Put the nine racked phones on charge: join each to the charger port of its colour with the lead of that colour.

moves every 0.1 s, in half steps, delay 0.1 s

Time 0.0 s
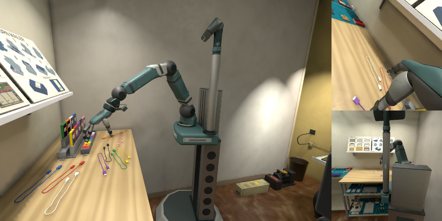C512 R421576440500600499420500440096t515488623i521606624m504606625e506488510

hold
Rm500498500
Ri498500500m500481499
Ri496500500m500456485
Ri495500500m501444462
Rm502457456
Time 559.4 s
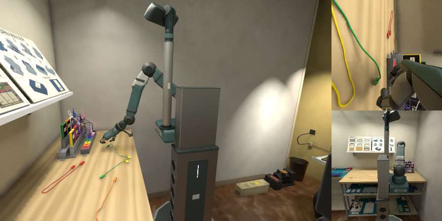C512 R401617518459578547427502432015t517526606i517568608m506544574e474491517

R503522497509490492500i500498499m500500499
R503520497t500499500i500500501m500500501
R502518499502498499500t501500500
Ri500501500
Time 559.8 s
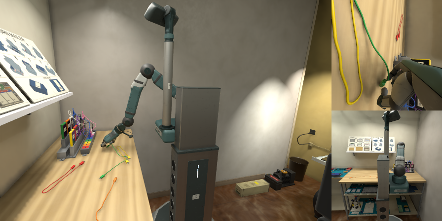C512 R402622518460577549432511428014t517526606i517567608m506544574e472494516

Rt500501500
hold
Rt500505500i500495500
hold
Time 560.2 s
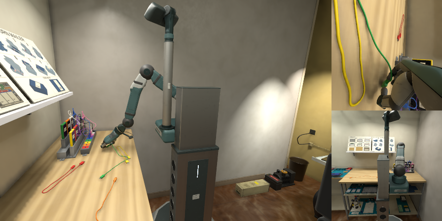C512 R402623518460577550432511427013t517527606i517567607m506544574e471495516

hold
Rt500502500i501495500
Ri501495500
Rt500502500i501495500
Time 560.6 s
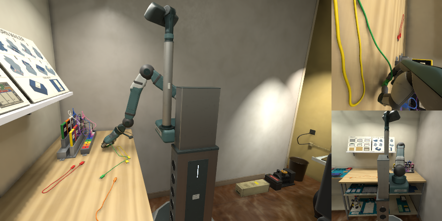C512 R402623518460577550432511428006t518531606i518561608m506544574e471495516

Rt500499499i500499499m500500499
Rt500500499m500500497
Rt500503498i500497498
Rt500503499m500500497
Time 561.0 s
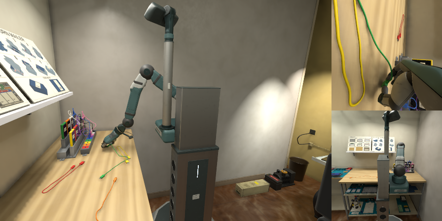C512 R402623518460577550432511428006t517531606i518560608m507544572e471495516

Rm500500497
Rt500501500m500500497
hold
hold
R502504499497502503500
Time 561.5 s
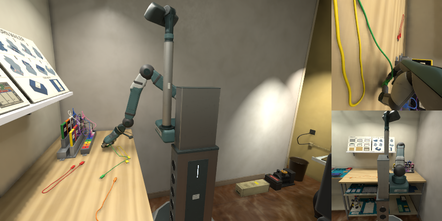C512 R402623518460577550432511428005t518532606i518560608m507544569e471495516

R503508497493506504500
R505510496491508502500
R503512497491508502500
R502512499491508502500
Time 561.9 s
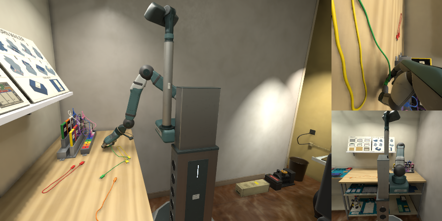C512 R402624517460578548429507430004t518533606i518560608m507544569e471496516

R503510500493508504500
R501508502493506504500
R500508500494504502500
R500506500
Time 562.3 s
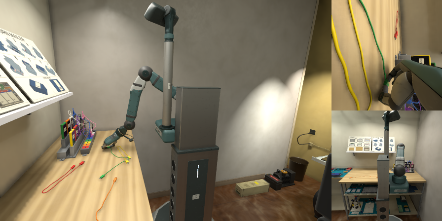C512 R403626517461580545425501433004t518532606i518560608m507544569e469497516

hold
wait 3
Rt501504499i501494498
Rt501508497i502490496m500500499
Rt502512495i503487494m500500497
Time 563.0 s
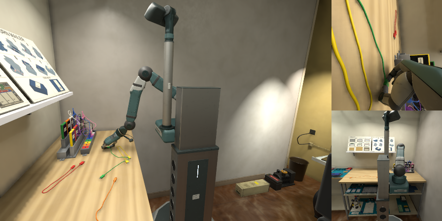C512 R403626517461581544425500434004t518532606i518560607m507544569e469498516

hold
Rt501513494i502487493m500500497
Rm500500497
Rm500501498
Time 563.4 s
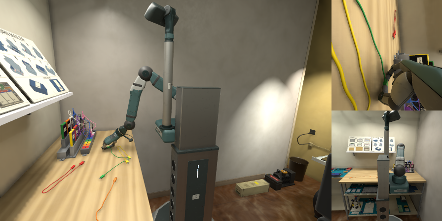C512 R402625517460580544425499434004t518532606i523558608m507544565e469497516

hold
hold
R504492502
R504468502
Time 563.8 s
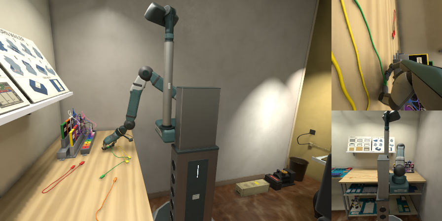C512 R402625516461581544425499434004t517533607i525558608m507545564e470496516

R497442503
R498426501
R501412502501498502500
R503402500503498503500
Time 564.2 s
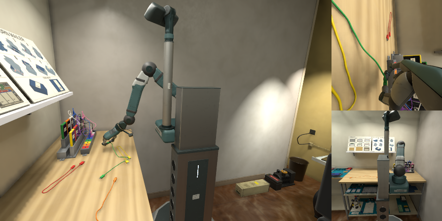C512 R402612516461581544425500434003t517533607i525558608m507545564e480485517

R507398502503498503500
R505394503504498502500
R505394503504498502500
R507394505504498502500
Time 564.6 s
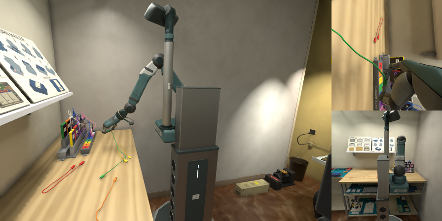C512 R403593517458579545426500432003t517533607i525558608m507545564e493476517

R506394508
R506392513503500503500
R506394516503502503500
R505396519
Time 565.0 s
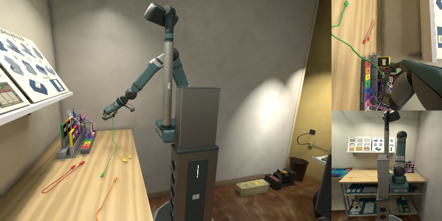C512 R405570518457577547427500432003t517533607i525558608m507545564e512467519

R505396522500504500500
R504396527500506500500
R505398532500506500500
R505396532500506500500
